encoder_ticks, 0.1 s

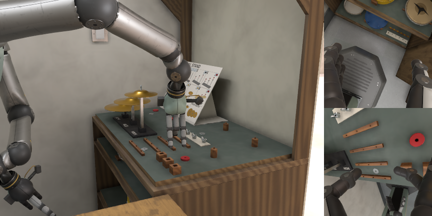R joints 104 36 -126 77 -40 31 -117, 657 -190 926, 9 44 -89, -18 -88 -45, 58, tips 0 -40 137, 23 99 132, 0 36 137, -23 101 131. L joints 16 -4 -95 82 -69 -107 -84, 207 -81 651, 53 15 -83, 37 -93 6, 126, tips 0 76 145, 23 -74 147, 0 -74 147, -23 -74 147. Torso joints 742. Base. Camera 219 -1159 1254, 37 90 -24, 92 -39 -1
3228,2455,614,2926,1592,2400,722,58,0,-40,137,23,99,132,0,36,137,-23,101,131,2229,2007,966,2983,1268,833,1088,126,0,76,145,23,-74,147,0,-74,147,-23,-74,147,742,0,0,2048

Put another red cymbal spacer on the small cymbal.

3217,2381,595,2845,1498,2395,658,52,0,-38,134,23,103,129,0,32,131,-23,103,130,2229,2007,964,2981,1268,834,1089,126,0,76,145,23,-74,147,0,-74,147,-23,-74,147,742,0,0,2048
